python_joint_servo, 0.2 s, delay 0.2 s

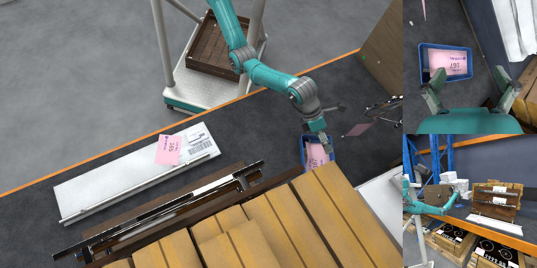R joints -46 53 75 12 -86 113, 868 663 1067, 30 62 -73, 80 26 55, 96. Camera 1428 412 2060, -41 -16 -90, -34 94 -1
arm.servo_j([-0.806, 0.930, 1.307, 0.214, -1.503, 1.976])
arm.gripper.move(0.096)

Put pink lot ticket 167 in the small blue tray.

finish()
